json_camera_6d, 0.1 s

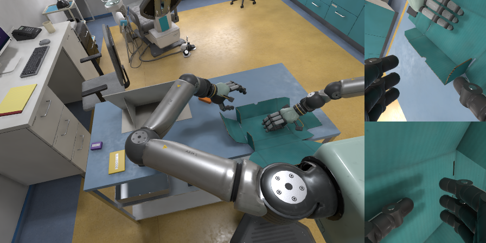R 444 32 1001, -64 54 55, -75 -29 -59, 31, tips 0 -24 143, 23 26 146, 0 25 147, -23 26 147. L 243 -104 895, 80 14 58, -38 87 32, 66, tips 0 45 145, 23 -40 147, 0 -39 147, -23 -40 146. Base. Camera 893, -13 -61 -78
{"right": {"position": [0.444, 0.032, 1.001], "rotation": [0.160, 0.786, -0.598, -0.754, -0.293, -0.587], "gripper": 0.031, "thumb": [0.000, -0.024, 0.143], "index": [0.023, 0.026, 0.146], "middle": [0.000, 0.025, 0.147], "ring": [-0.023, 0.026, 0.147]}, "left": {"position": [0.243, -0.104, 0.895], "rotation": [0.459, 0.475, -0.751, -0.377, 0.869, 0.320], "gripper": 0.066, "thumb": [0.000, 0.045, 0.145], "index": [0.023, -0.040, 0.147], "middle": [0.000, -0.039, 0.147], "ring": [-0.023, -0.040, 0.146]}, "base": [0.000, 0.000, 0.000]}

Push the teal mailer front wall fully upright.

{"right": {"position": [0.449, 0.044, 1.012], "rotation": [0.155, 0.777, -0.611, -0.757, -0.304, -0.579], "gripper": 0.068, "thumb": [0.000, -0.060, 0.146], "index": [0.023, 0.026, 0.146], "middle": [0.000, 0.025, 0.147], "ring": [-0.023, 0.025, 0.147]}, "left": {"position": [0.253, -0.107, 0.906], "rotation": [0.550, 0.360, -0.753, -0.349, 0.919, 0.184], "gripper": 0.069, "thumb": [0.000, 0.045, 0.145], "index": [0.023, -0.040, 0.147], "middle": [0.000, -0.040, 0.147], "ring": [-0.023, -0.041, 0.146]}, "base": [0.000, 0.000, 0.000]}
